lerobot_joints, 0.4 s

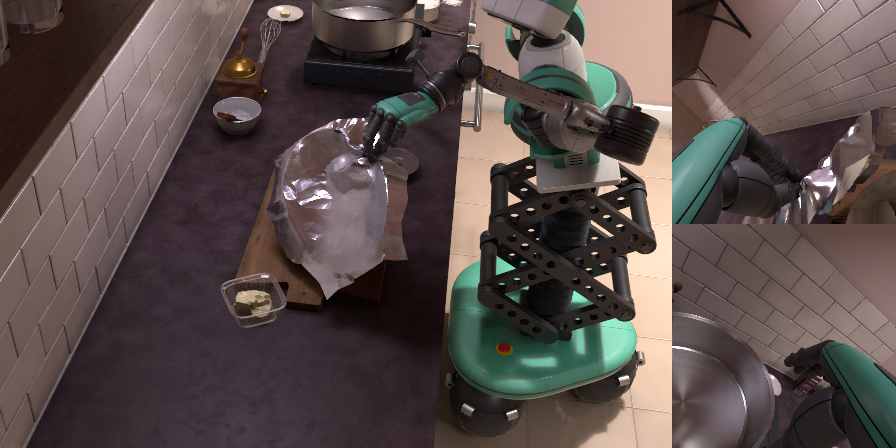R joints 127 56 -51 119 -108 113 -121, 457 -220 285, 35 -6 -94, 92 -16 35, 96, tips 15 -12 123, 21 106 124, 4 106 125, -13 107 122, -28 104 102. L joints 66 127 -27 108 75 -59 50, 432 608 253, 37 34 -87, -63 -60 -50, 0, tips 14 -37 125, 24 -48 125, 6 -48 125, -10 -43 56, -22 -41 51. Torso joints 135. Camera 314 1981 1176, 10 -78 -62, -99 -15 3
{"right_j1.pos": 127.4, "right_j2.pos": 55.8, "right_j3.pos": -50.9, "right_j4.pos": 119.4, "right_j5.pos": -108.3, "right_j6.pos": 112.9, "right_j7.pos": -121.3, "right_grip.pos": 100, "right_thumb_x.pos": 15.0, "right_thumb_y.pos": -12.0, "right_thumb_z.pos": 123.1, "right_index_x.pos": 21.1, "right_index_y.pos": 105.6, "right_index_z.pos": 124.2, "right_middle_x.pos": 4.0, "right_middle_y.pos": 106.3, "right_middle_z.pos": 125.3, "right_ring_x.pos": -12.5, "right_ring_y.pos": 106.7, "right_ring_z.pos": 121.6, "right_little_x.pos": -28.1, "right_little_y.pos": 104.4, "right_little_z.pos": 102.2, "left_j1.pos": 66.1, "left_j2.pos": 127.0, "left_j3.pos": -27.0, "left_j4.pos": 108.2, "left_j5.pos": 75.3, "left_j6.pos": -58.6, "left_j7.pos": 49.6, "left_grip.pos": 0, "left_thumb_x.pos": 14.5, "left_thumb_y.pos": -36.8, "left_thumb_z.pos": 125.2, "left_index_x.pos": 24.0, "left_index_y.pos": -47.8, "left_index_z.pos": 124.9, "left_middle_x.pos": 5.9, "left_middle_y.pos": -47.8, "left_middle_z.pos": 125.2, "left_ring_x.pos": -10.1, "left_ring_y.pos": -43.4, "left_ring_z.pos": 55.6, "left_little_x.pos": -21.7, "left_little_y.pos": -41.4, "left_little_z.pos": 51.0, "t1.pos": 134.6}

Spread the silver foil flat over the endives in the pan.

{"right_j1.pos": 127.4, "right_j2.pos": 55.8, "right_j3.pos": -50.9, "right_j4.pos": 119.4, "right_j5.pos": -108.2, "right_j6.pos": 112.9, "right_j7.pos": -121.3, "right_grip.pos": 100, "right_thumb_x.pos": 14.9, "right_thumb_y.pos": -12.0, "right_thumb_z.pos": 123.1, "right_index_x.pos": 21.1, "right_index_y.pos": 105.6, "right_index_z.pos": 124.2, "right_middle_x.pos": 3.9, "right_middle_y.pos": 106.3, "right_middle_z.pos": 125.3, "right_ring_x.pos": -12.6, "right_ring_y.pos": 106.7, "right_ring_z.pos": 121.6, "right_little_x.pos": -28.1, "right_little_y.pos": 104.3, "right_little_z.pos": 102.2, "left_j1.pos": 50.9, "left_j2.pos": 125.6, "left_j3.pos": -10.5, "left_j4.pos": 115.4, "left_j5.pos": 70.3, "left_j6.pos": -69.0, "left_j7.pos": 67.2, "left_grip.pos": 0, "left_thumb_x.pos": 16.5, "left_thumb_y.pos": -54.2, "left_thumb_z.pos": 119.4, "left_index_x.pos": 21.3, "left_index_y.pos": -40.4, "left_index_z.pos": 122.1, "left_middle_x.pos": 5.3, "left_middle_y.pos": -41.2, "left_middle_z.pos": 121.7, "left_ring_x.pos": -10.4, "left_ring_y.pos": -43.0, "left_ring_z.pos": 55.5, "left_little_x.pos": -21.1, "left_little_y.pos": -40.7, "left_little_z.pos": 51.3, "t1.pos": 134.7}
